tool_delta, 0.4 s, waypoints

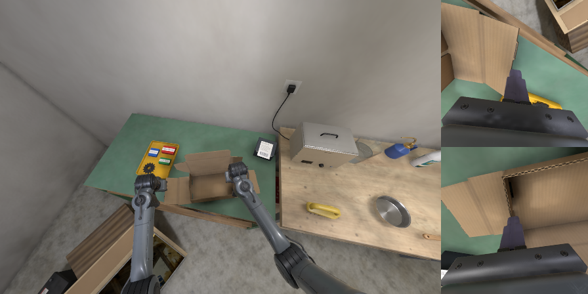R 69 803 269, -2 99 12, -99 0 -13, 0. L -320 816 223, -3 99 14, -99 -1 -12, 0. Base. Camera 875, 0 86 52, 100 0 0

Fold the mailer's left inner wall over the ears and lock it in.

R503498510500501500501 L498452478501500500500 B500500500
